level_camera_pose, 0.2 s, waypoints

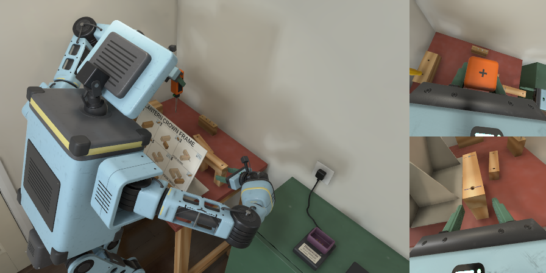R 167 995 924, -58 50 64, 74 0 67, 64. L -57 707 1195, 44 77 46, 73 0 -68, 42. Base. Camera 1072, 5 65 76, 100 -8 0
R542749481442550564574500567064 L486677549544577546573500432042 B500500500

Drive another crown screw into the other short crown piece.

R540751483442550564574500567064 L486677549544577546573499432032
